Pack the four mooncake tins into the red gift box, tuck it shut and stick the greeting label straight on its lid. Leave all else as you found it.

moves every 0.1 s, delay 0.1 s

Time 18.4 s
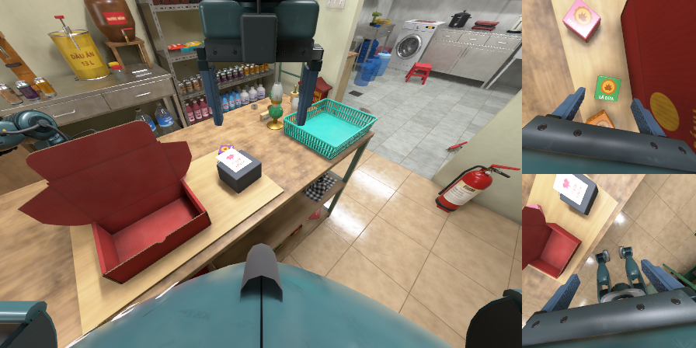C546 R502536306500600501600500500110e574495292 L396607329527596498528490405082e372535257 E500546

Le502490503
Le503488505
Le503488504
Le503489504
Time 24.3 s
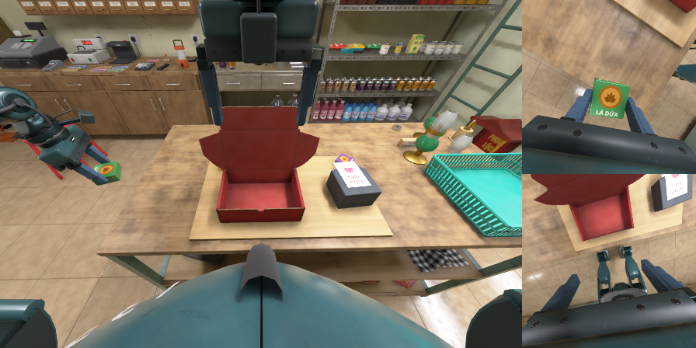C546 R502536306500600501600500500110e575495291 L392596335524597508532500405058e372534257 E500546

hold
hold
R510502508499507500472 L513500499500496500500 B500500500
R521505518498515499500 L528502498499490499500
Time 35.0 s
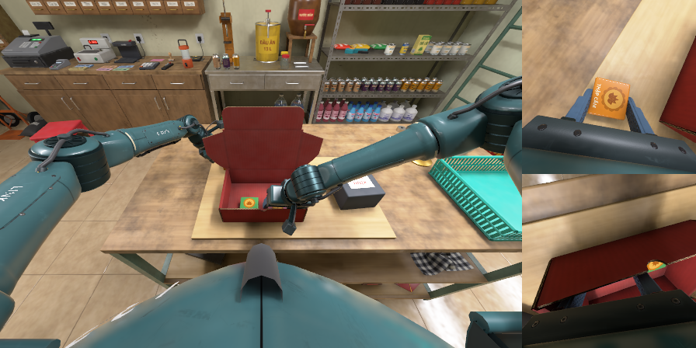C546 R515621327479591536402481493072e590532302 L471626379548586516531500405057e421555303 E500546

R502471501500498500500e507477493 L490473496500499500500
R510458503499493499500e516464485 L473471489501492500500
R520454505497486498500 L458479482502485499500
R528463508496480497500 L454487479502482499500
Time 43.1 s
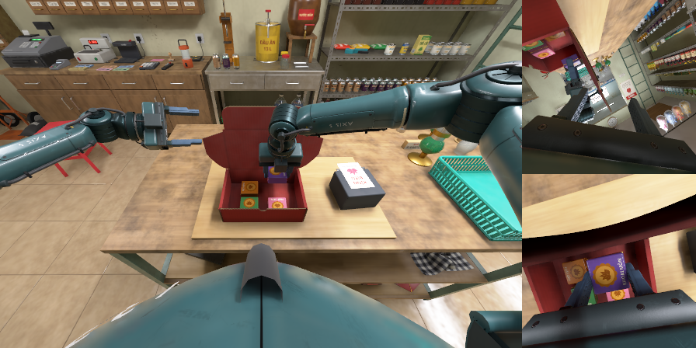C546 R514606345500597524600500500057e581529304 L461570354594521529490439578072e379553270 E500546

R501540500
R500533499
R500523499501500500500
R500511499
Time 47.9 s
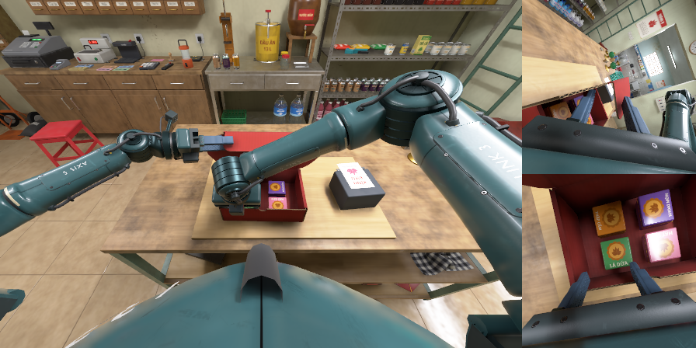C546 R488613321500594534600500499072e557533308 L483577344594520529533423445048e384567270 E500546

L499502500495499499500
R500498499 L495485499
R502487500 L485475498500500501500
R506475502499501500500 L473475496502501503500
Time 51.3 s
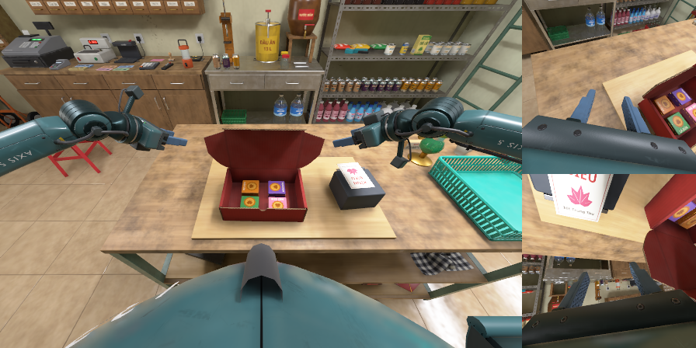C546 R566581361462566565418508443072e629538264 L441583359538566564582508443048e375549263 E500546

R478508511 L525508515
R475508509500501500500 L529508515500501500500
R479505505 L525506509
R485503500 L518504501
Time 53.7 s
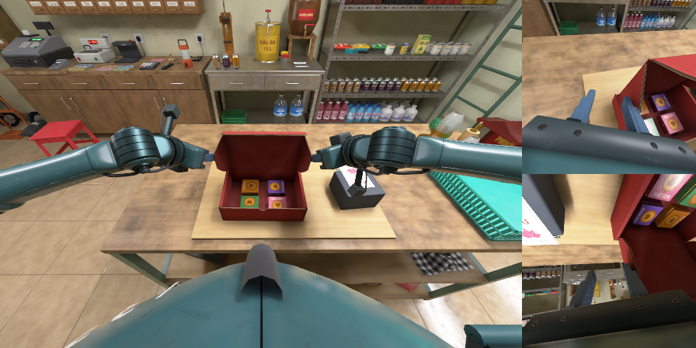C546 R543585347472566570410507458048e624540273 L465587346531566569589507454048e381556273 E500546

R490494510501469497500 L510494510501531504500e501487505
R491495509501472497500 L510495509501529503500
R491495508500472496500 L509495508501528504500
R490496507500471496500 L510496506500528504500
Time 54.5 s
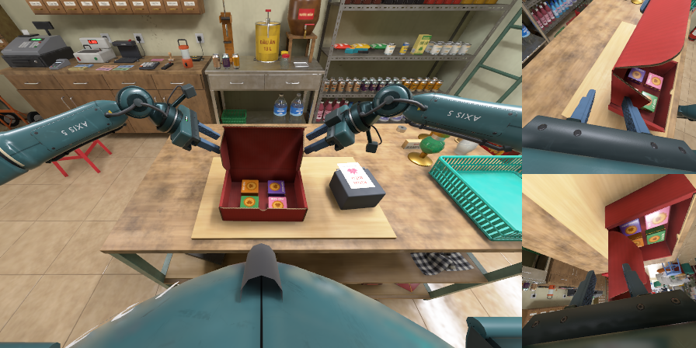C546 R535581354436572527474514404048e618537281 L472584353565572525522514403048e388551282 E500546

R498501499500498500500 L502499499500502500500
hold
hold
R500501499
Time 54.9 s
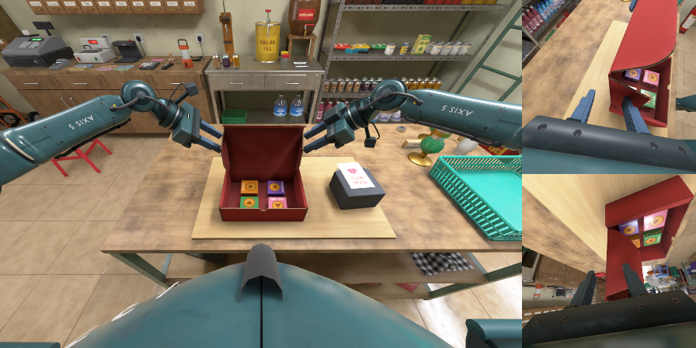C546 R534581354434572523481514403048e617538282 L473583353566572521515514402048e389551284 E500546

hold
R499502500498498503500 L501502499497502497500
R496502501494493509500 L504503499493505491500
R494504503489488515500 L507505499488510485500
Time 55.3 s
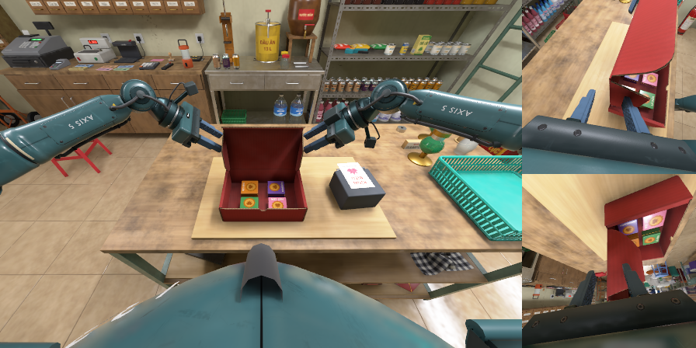C546 R534581354433571522482512403048e617539283 L473583353568571519514512402048e389552284 E500546

R492504504486484520500 L509505499485515481500
R491503502488480519500 L509504498488519482500
R491501499494475512500 L509504496494524489500
R493500495502478506500 L507502492502521495500
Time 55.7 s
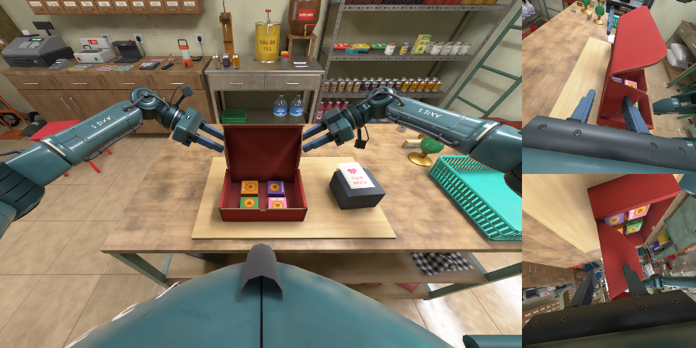C546 R532582355416553492505493400048e608549290 L476584353585553491493493400048e398559290 E500546

R495501490508488502500 L504501488508510499500
R498501485511496500500 L501502485512503501500
R499501484513500499500 L501502485513501500500
R499503486513501500500 L501502486512500500500
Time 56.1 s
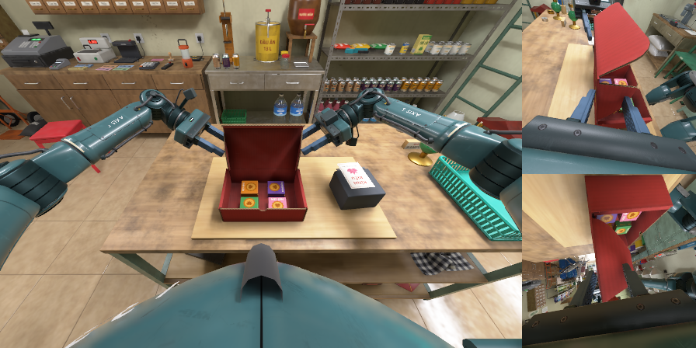C546 R530583351416550479526502403048e604551293 L478584349584551479474503404049e401561292 E500546

R499504486512500500500 L501503486512500500500
R500504486513500500500 L500504486513500500500
R500504487513500500500 L500505486513500500500
R500506487513500500500 L500506487513500501500
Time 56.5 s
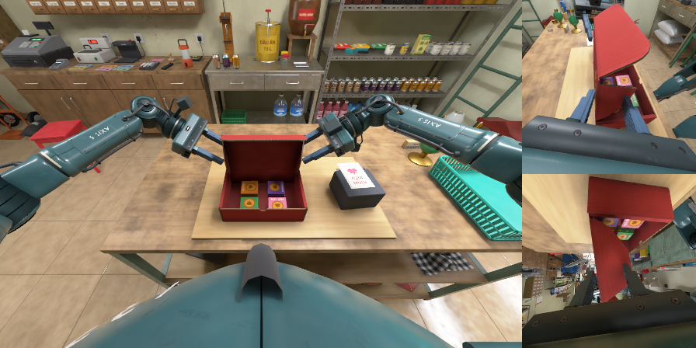C546 R530584345416554490526522406048e613552286 L478585343584553489474522406049e393562284 E500546

R500507487513500500500 L501507487513500501500
R500508487514500500500 L500508487514500500500
R500509487514500500500 L500509488515500500500
R500509488515500500500 L499510490515500501500
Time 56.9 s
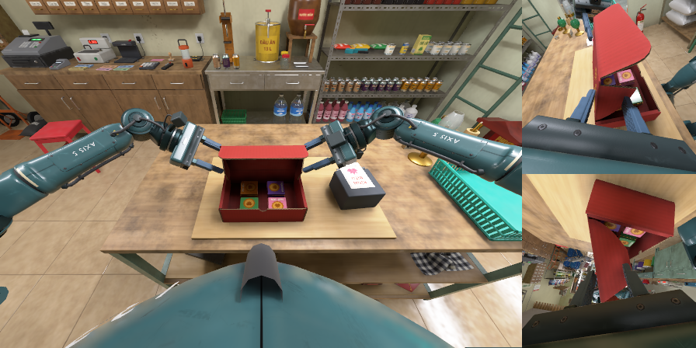C546 R530587340416555501526541412048e619553278 L478588337584555501474541413049e387564277 E500546

R501510489515500500500 L499510490515500501500
R501510490515500500500e510500484 L499511491515500500500e489499483
R501511491515500500500 L499511491515500500500
R500511491514500500500 L499511492514500500500
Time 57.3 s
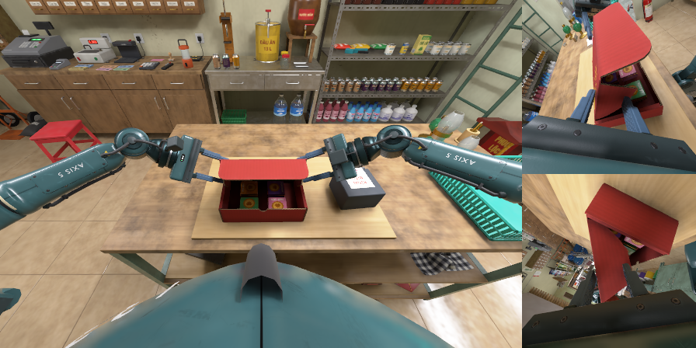C546 R530591335417553514525560424048e624554271 L478593332584553513474560425049e382564269 E500546

R500511492513500500500 L499510492513500500500
R500507495510500500500 L499507495510500501500
R500503498
R500501499 L500501499
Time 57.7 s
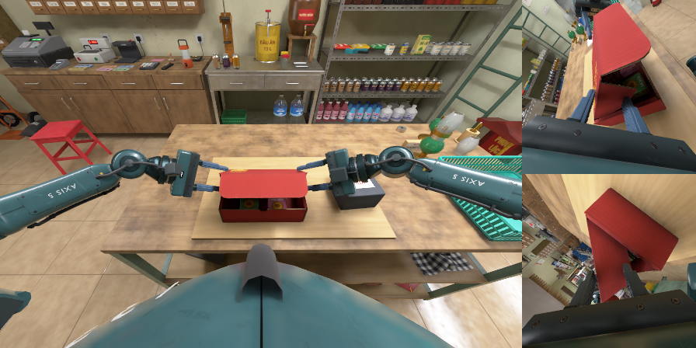C546 R530596332417549524525574437048e627556265 L478597329584550523474574438049e379565263 E500546

hold
hold
R510495497500499500500 L500500500500502503500
R519487494499500500500 L500499500500505508500
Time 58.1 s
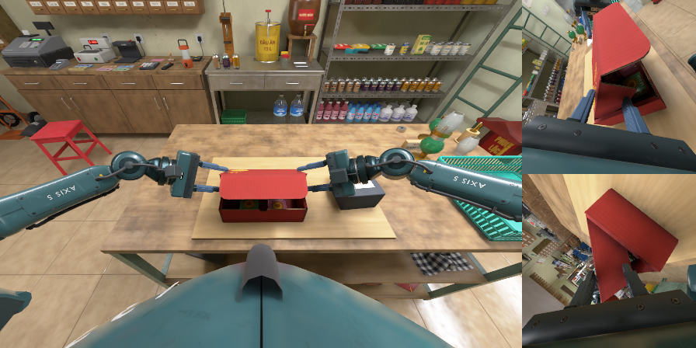C546 R530596332417549524525574438048e627556265 L478597329584550524474574438049e378565263 E500546

R519475492494504499500 L499499500500508513500
R514466491488509499500 L499499499501510515500
R502463487482513498500 L499498500501511516500
R489464484479516497500e501477503 L499498500501511517500
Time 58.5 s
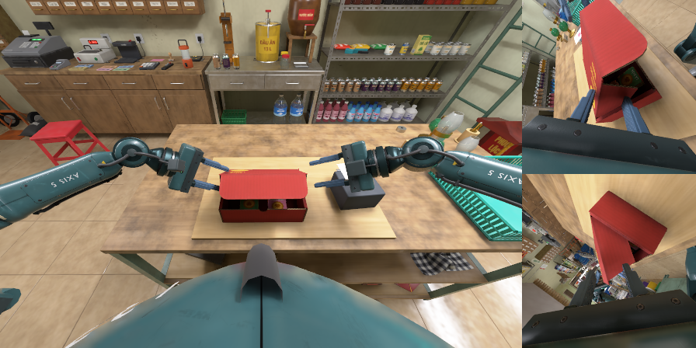C546 R537586328419553525522568430048e631550258 L477597329576563516455569443049e380563268 E500546

R474474480478516497500e497480514 L499497501501511518500
R462487477479515498500 L498497502501512519500
R456496475480515498500 L499497502502513518500
R454498475481515498500 L499497502502513518500
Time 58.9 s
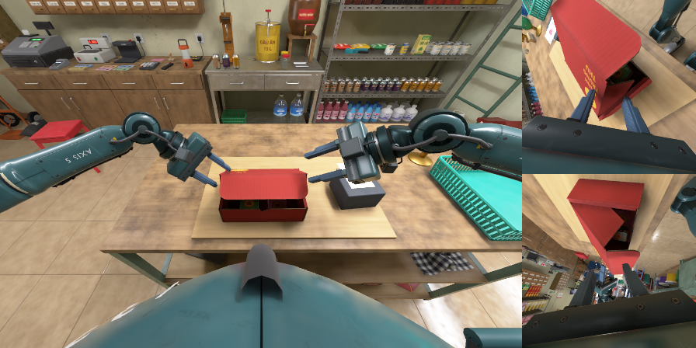C546 R527574320427564525505542409048e629541264 L475595330558581506429554454048e386558279 E500546

R454498475482514498500 L499498502502513518500
R455499475482514498500 L500498502502513518500
R457505478484513499500 L500497502503513518500
R460512483486510499500 L500497502503513517500
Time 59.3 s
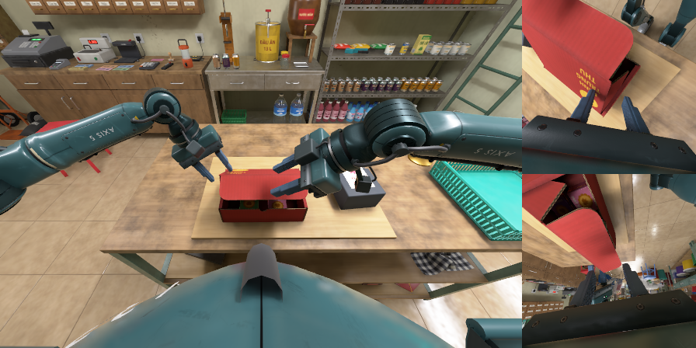C546 R507574309435573521486516402048e617536283 L475594331535594499410533472048e395553289 E500546

R469518490490507499500 L501497502502512516500
R478521496494505499500 L501497502502511514500
R488521501497503500500 L501498501502509511500
R496518504e496508503 L501499501501506507500
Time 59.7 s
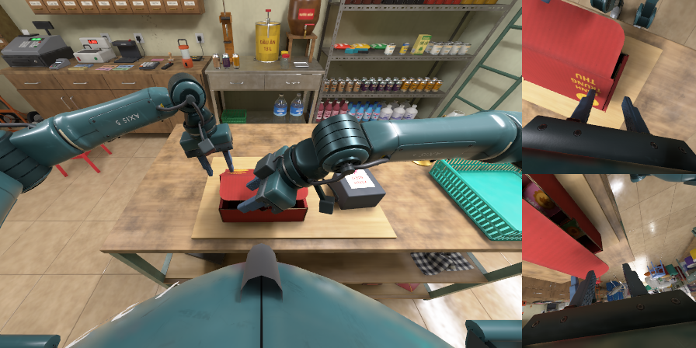C546 R493581304438577518474501403048e602538295 L474592333511599499401511490048e403548296 E500546

R500514504 L501500500
R501510503 L501501499500501501500
R501509502
R501509503 L500501499
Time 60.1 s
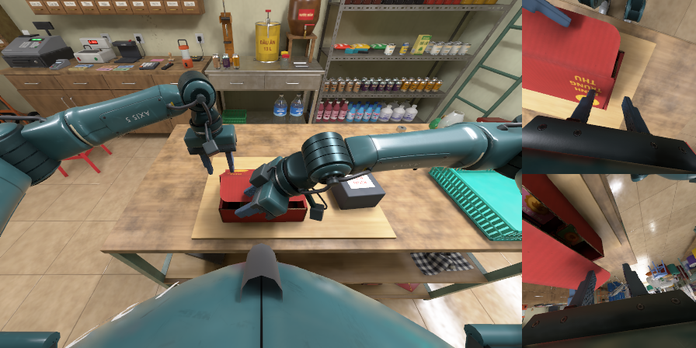C546 R492588306438577517473500404048e601542296 L474592333504600500400504496048e406547298 E500546

R500509504 L500502499
R500510505 L500502499
R501510505 L500502498
R503511505 L500503498
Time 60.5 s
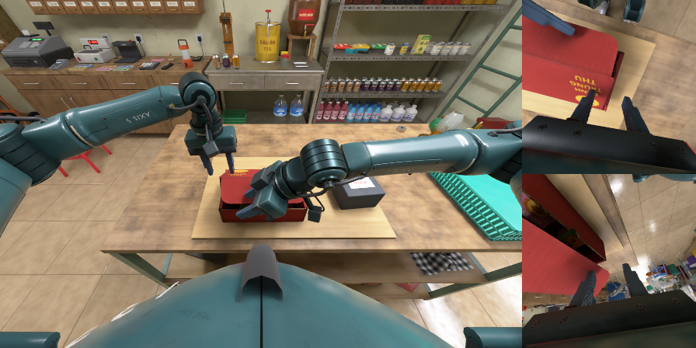C546 R492592307438576518473501404048e601544296 L474592333504600500400504496048e406547298 E500546

R504512505 L500503498
R505512506 L500502498
R505511507 L501502499
R505511506 L501503498
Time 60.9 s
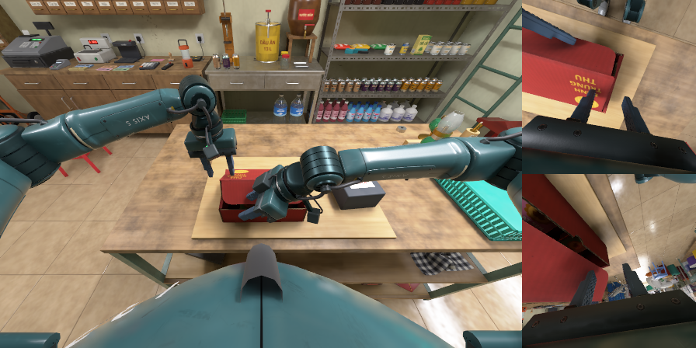C546 R493596309438576517474500403048e602547295 L474593332504600500400504496048e406548298 E500546

R505513503 L500505497
R504514501 L500508495500501499500
R504514500 L500509495
R504512500e500502499 L500508495
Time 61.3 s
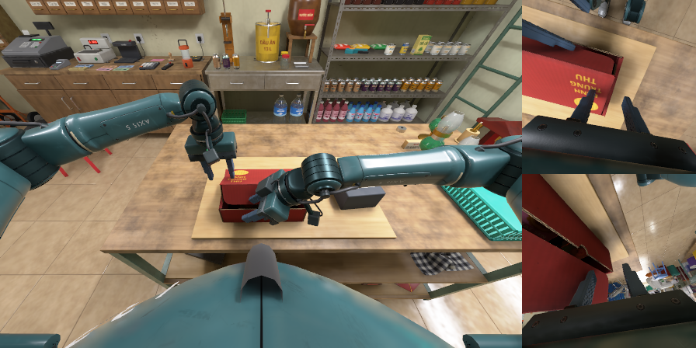C546 R494601310438576517474500403048e603550295 L475596330505600500400505497048e405549297 E500546

R503508500e502501499 L500507496
R502505500 L500507497
R502502500 L500508497
R502501500500501500500 L500508497
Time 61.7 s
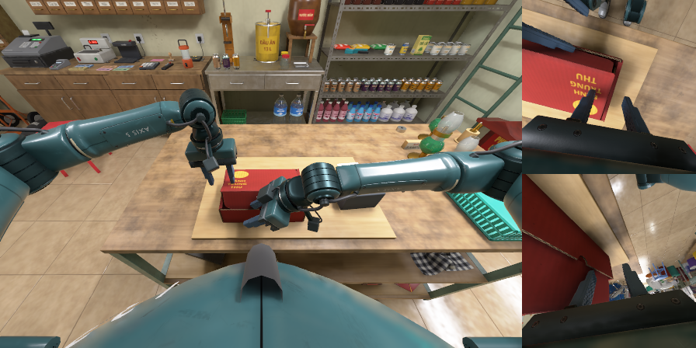C546 R495606309438577517474500403048e603552294 L475599328505600500400505497048e404550296 E500546

R501500500 L500509497500501500500
R501499499 L500510496
L500509497
R500499500
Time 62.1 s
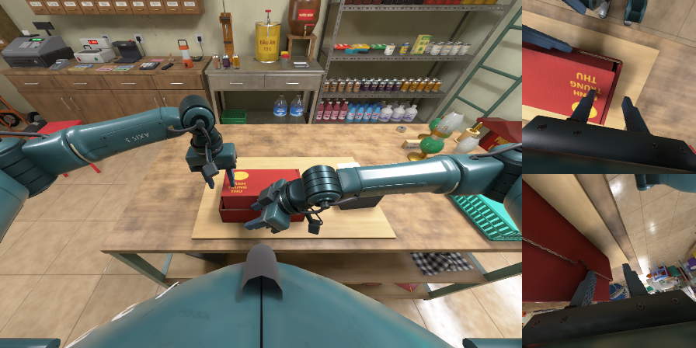C546 R495606308438577517473500404048e603552294 L474601327506600501400506497048e403552295 E500546

hold
hold
Re498494502
Re497482505
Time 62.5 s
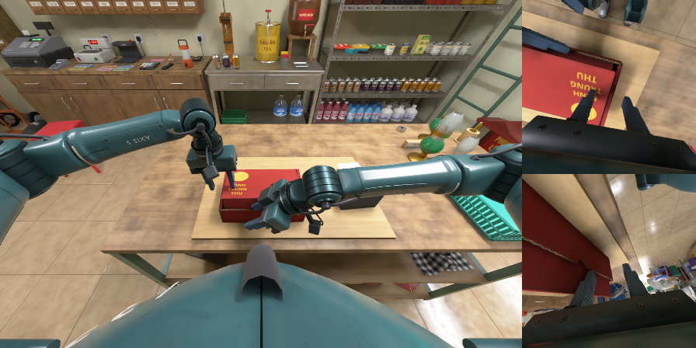C546 R495606308438577517473500404048e603552294 L474602327506600501400506497048e403552295 E500546

Re493474507
Re492471507
Re491472506 Le500499500
Re491473505
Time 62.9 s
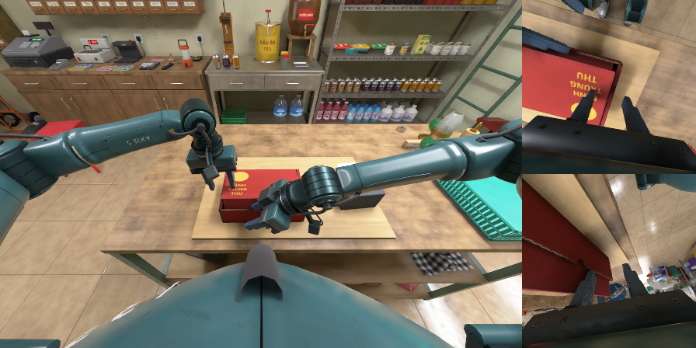C546 R495606308438576517473500404048e601543296 L475603327506600500400506497048e403552295 E500546

Re488471505
R501499500500500499492e488472504
R504490496500501500500e497476498 L500506498
R508481491498502501500e509479491 L500511497500501501500
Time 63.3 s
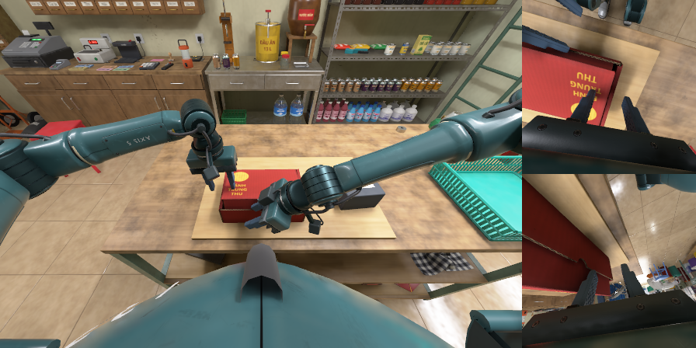C546 R495605308438577517473500404040e596530298 L475603327506600500400506498048e403552295 E500546

R516478495490508504500 L500513497
R521479502481516508500e528487478 L500512498500501500500
R523482507476520512500e532495475 L500511499
R524486511474521513500e533504474 L500511499
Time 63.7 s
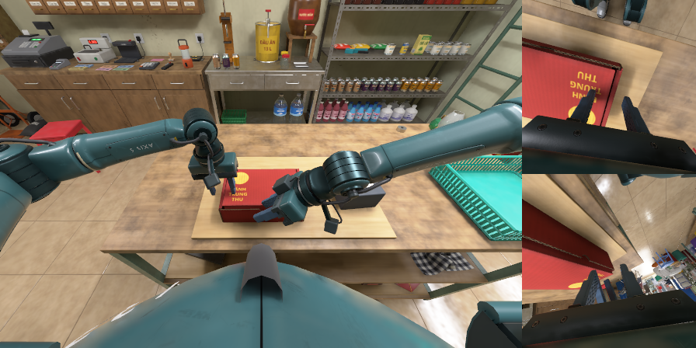C546 R503596307434574513459479412040e604522291 L475607326506600500400506499048e403554295 E500546

R524488513474522512500e532516474 L500510499
R523488512474522512500 L500508500
R523488511473522512500 L500505500
R524488512473522512500 L500503500499501501500
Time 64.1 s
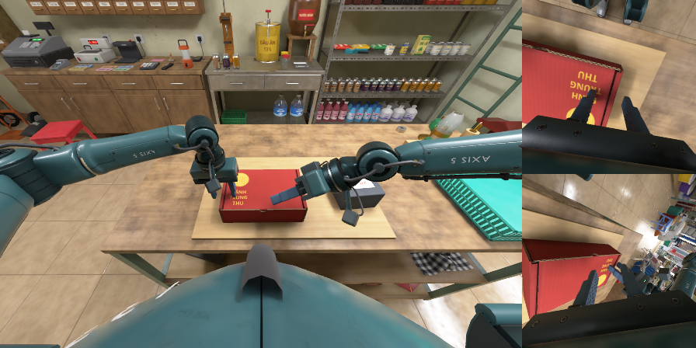C546 R513591312424564509442440445040e618528280 L475611326506600501400506499048e403556295 E500546

R524488513474522513500 L500493500
R524488514474522513500 L500480500
R522489516479524514500 L502469508
R519491518486527514500 L502468518500500501500
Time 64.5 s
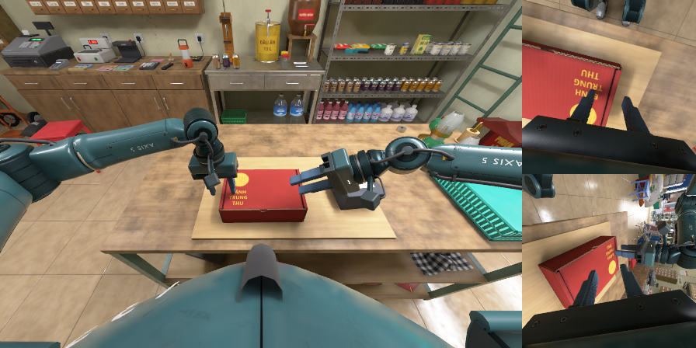C546 R524585318416553514446416494040e627536268 L475605326505600500400505500048e403554295 E500546

R515494518493525511500 L503476522500500502500
R511497516499522507500 L502485522500500502500
R507498514502521506500 L502489522500500502500
R506497513502520505500e494470507 L502491519500500502500
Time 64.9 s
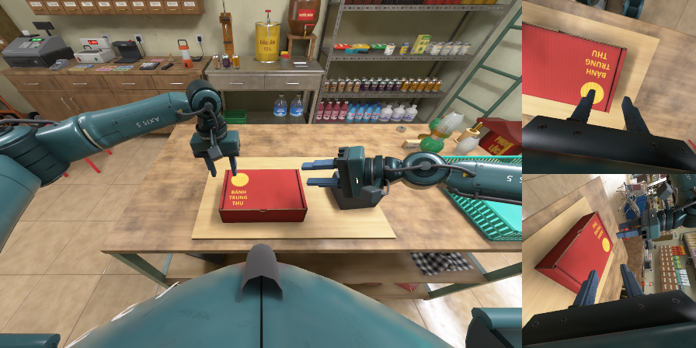C546 R530583325419541541463409518040e631537259 L476596336503600499400503500048e408549299 E500546

R509498514502520502500e492470510 L502494515
R512501515501521499500e492481510 L501496511501500501500
R512502515500521500500e493489511 L501496509501500501500
R514501518500526500500e490495517 L500497506
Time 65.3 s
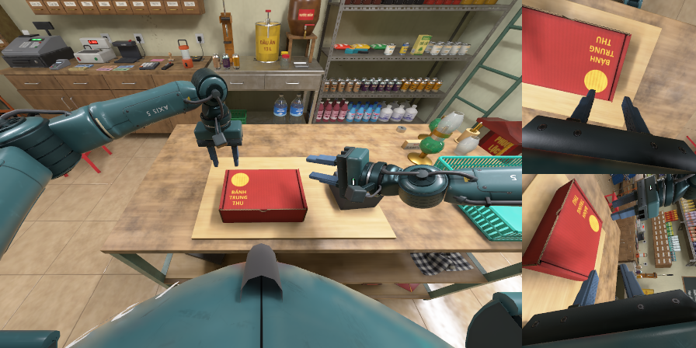C546 R534582331433537565473407526040e628526263 L477593342501600500400501500048e413546301 E500546

R517500521500533499500e488504524
R519501520499536499500e484510531
R521501519498537499500e478515536
R521500519498537500500e475519537
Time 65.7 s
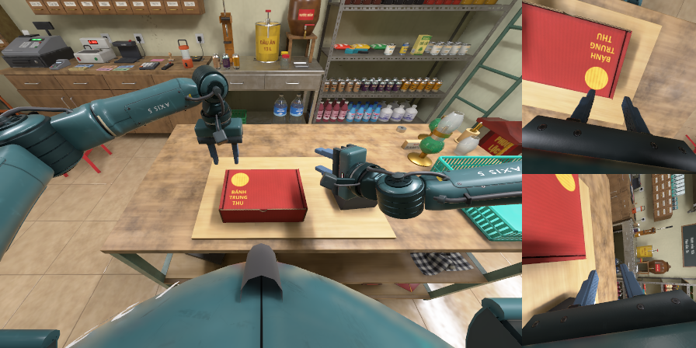C546 R542582340472538588489408537040e623527273 L477592343500600500400500499048e414546302 E500546

R520500518498537500500e468515539
R520500517498537501500e463507538
R519499516497536501500e462502533
R519499515496536501500e463500528
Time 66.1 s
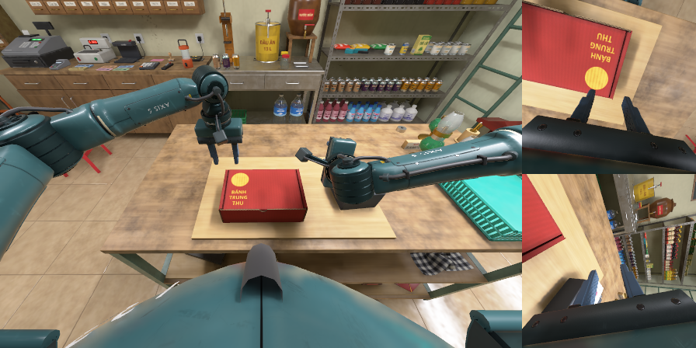C546 R551583347522542588512409541040e610532289 L477592343500600500400500499048e414546302 E500546

R518499513497537501500e465503524
R517500512497537502500e464501521
R516501511496536503500e465493517
R516500511497536504500e465488514
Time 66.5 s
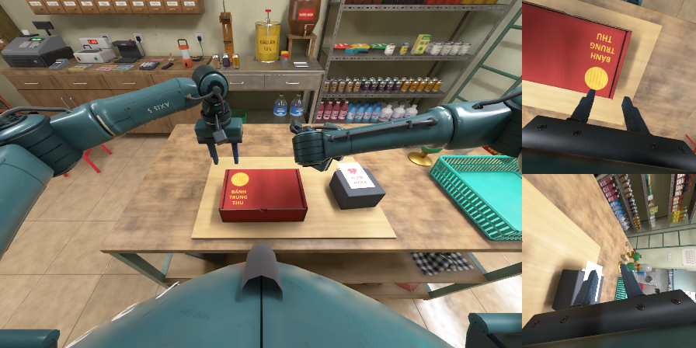C546 R559582353563548561535413533040e595532299 L477592343500600500400500499048e414546302 E500546

R515501510497536505500e466487511
R512507509497535506500e464491510
R510515508498532506500e466503510
R505528506499521504500e475516508
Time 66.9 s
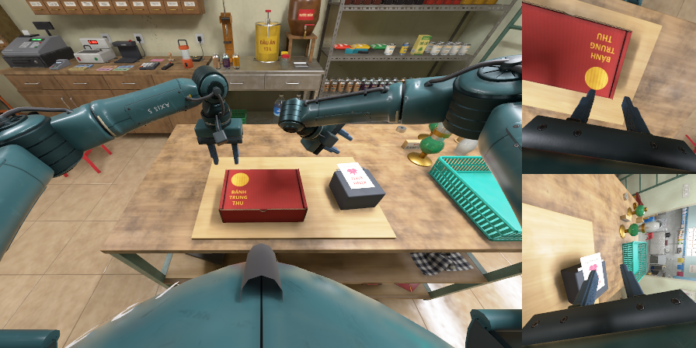C546 R565585357580556519555417513040e579528305 L477592343500600500400500499048e414546302 E500546

R500538502500508502500
R498535500
R499526500
R499515500
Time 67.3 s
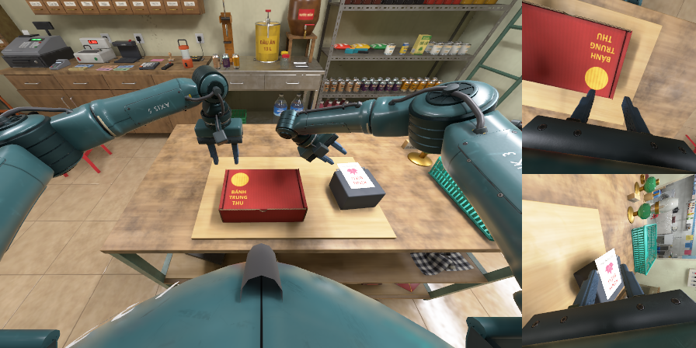C546 R565599358581559507558419505040e571536307 L477592343500600500400500499048e414546302 E500546

hold
hold
hold
hold
R508505501
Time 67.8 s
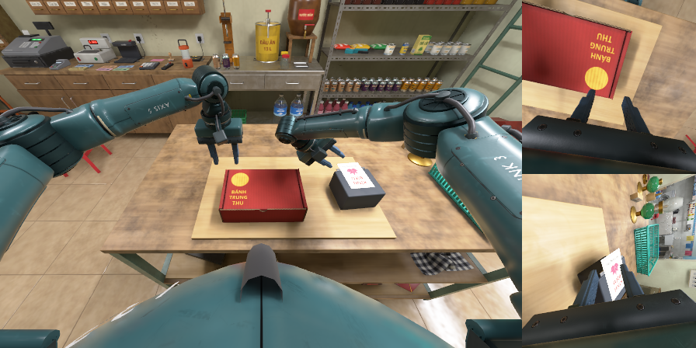C546 R565602358580559508559419506040e571539307 L477592343500600500400500499048e414546302 E500546

R515511502
R517513502
R514511502
R512509501 L500500500
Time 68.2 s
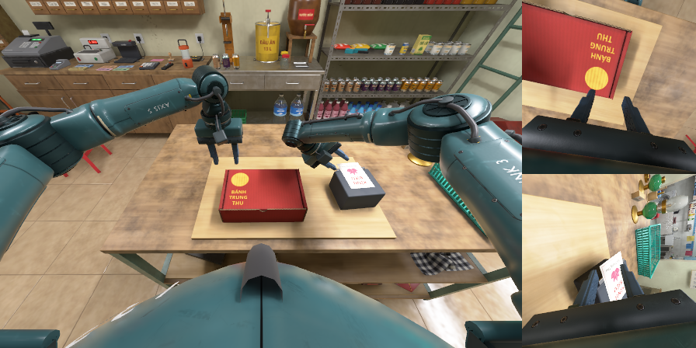C546 R571606359581559508558419506040e573540307 L477592343500600500400500499048e414546302 E500546

R510507501
R506503500
hold
R500500500
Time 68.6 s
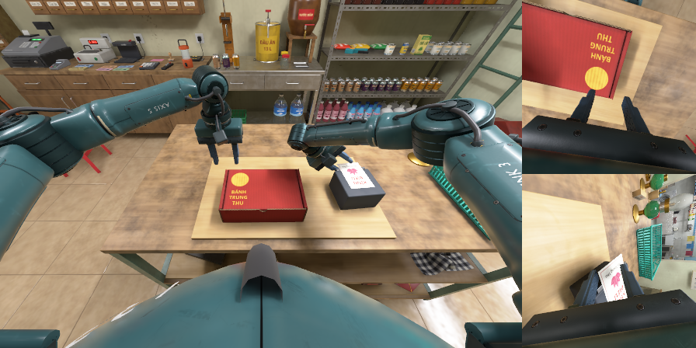C546 R574608359580559508559419506040e576542306 L477592343500600500400500499048e414546302 E500546

hold
R500500500500500500460 L500500500500500500480
R500497500
R501493500
R503490501
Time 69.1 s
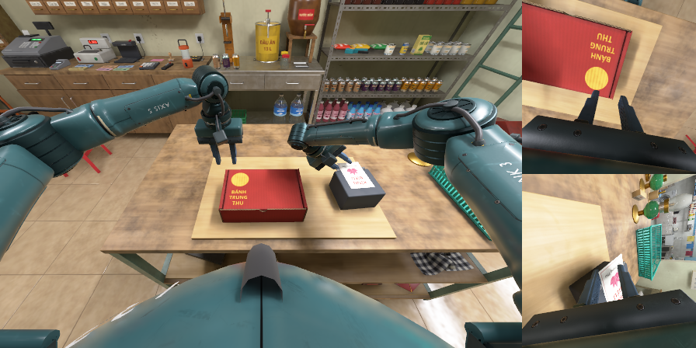C546 R574607359581559508558419506026e576542306 L477592343500600500400500499031e414546302 E500546

R504489501
R504489500
R506489501e503489499
R503491501e500491500
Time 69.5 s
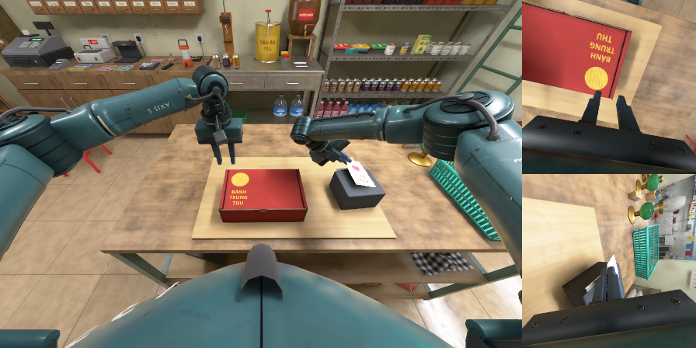C546 R576603359580559508559419506000e578539306 L477592343500600500400500499028e414546302 E500546

R501494500e501497500
hold
R500498501
R500493502
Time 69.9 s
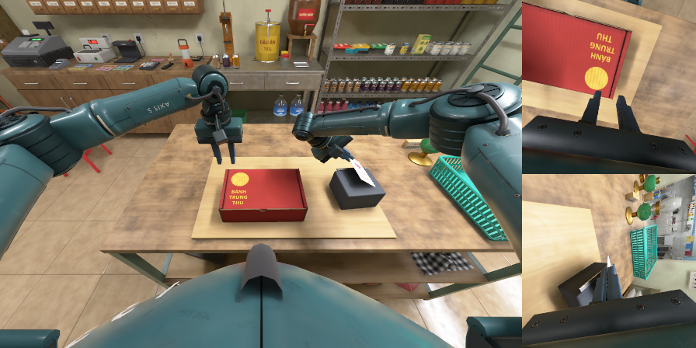C546 R577600360581559508558419506000e579536306 L477592343500600500400500499028e414546302 E500546

R499485503
R499476504
R499470505500499500500
R496468503500492499500
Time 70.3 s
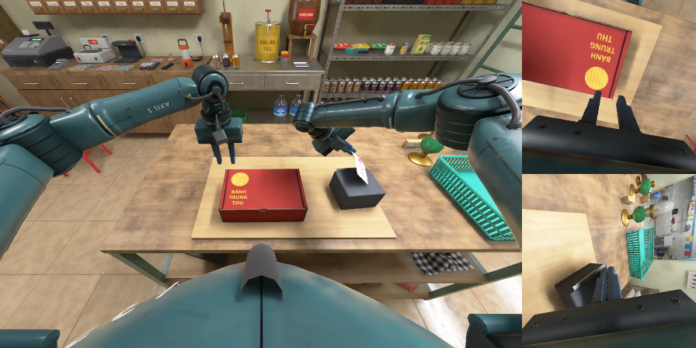C546 R576592361580559508559419506000e579533305 L477592343500600500400500499028e414546302 E500546

R493470500501484497500e510473493
R489480497502477495500
R486492495502473495500
R485499494502471495500
